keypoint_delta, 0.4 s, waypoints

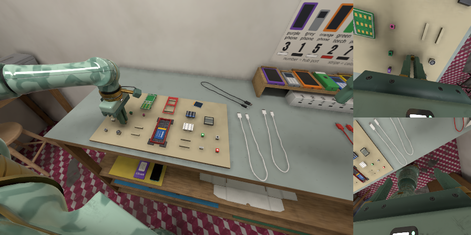R 341 142 157, 0 100 0, 88 0 -47, 110. L -217 406 367, 0 100 0, -20 0 -98, 10. Base. Head 28 47. Camera 439, 0 73 68, 100 0 0

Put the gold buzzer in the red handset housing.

L501497500500501505498500496 B500500500 E500500
